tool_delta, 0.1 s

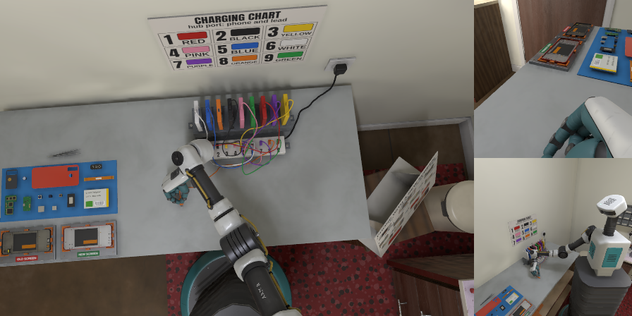R -209 1237 62, 10 81 -58, -99 0 -17, 0, tips 16 40 121, 17 51 122, 6 44 71, -10 40 63, -21 39 57. Base. Camera 2091, -1 99 17, 100 1 0

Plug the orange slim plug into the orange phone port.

R500500500500500500502t499494502i499506502m500500501r500500501l500500501 B500500500
